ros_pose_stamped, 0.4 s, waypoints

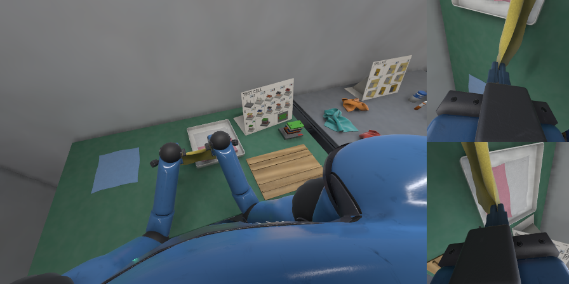R 499 -141 983, 47 0 -88, 88 0 47, 3. L 500 43 984, 47 0 -88, -88 0 -47, 3. Base. Head -17 54. Camera 100 -24 1613, 55 -17 -81, -30 -95 0
right_pose: {position: {x: 0.4987, y: -0.1409, z: 0.9829}, orientation: {x: 0.685, y: 0.686, z: 0.172, w: 0.172}}
right_gripper: {position: 0.0026}
left_pose: {position: {x: 0.5000, y: 0.0428, z: 0.9835}, orientation: {x: -0.687, y: 0.685, z: -0.171, w: 0.173}}
left_gripper: {position: 0.0027}
base: {forward: 0.0000, left: 0.0000, turn_left: 0.000}
head: {pan: -0.302, tilt: 0.951}

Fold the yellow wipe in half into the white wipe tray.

right_pose: {position: {x: 0.4985, y: -0.1387, z: 0.9836}, orientation: {x: 0.685, y: 0.687, z: 0.172, w: 0.173}}
right_gripper: {position: 0.0051}
left_pose: {position: {x: 0.4998, y: 0.0444, z: 0.9836}, orientation: {x: -0.687, y: 0.684, z: -0.171, w: 0.172}}
left_gripper: {position: 0.0050}
base: {forward: 0.0001, left: -0.0756, turn_left: 0.004}
head: {pan: -0.303, tilt: 0.951}
